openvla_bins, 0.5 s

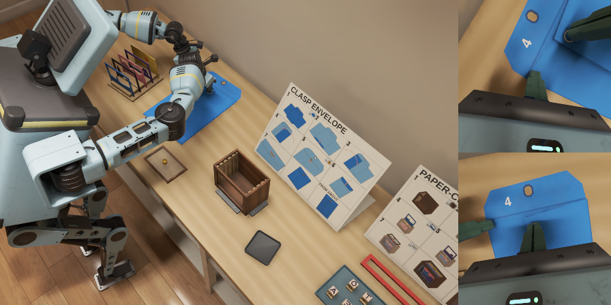R -82 -266 1684, 29 31 91, 73 54 -41, 2. L -138 -331 1752, 39 70 60, -48 71 -51, 0. Base. Camera 1234, -1 -59 -81

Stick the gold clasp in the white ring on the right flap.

131 127 132 128 128 128 0 128 128 128 128 128 128 0 128 128 128
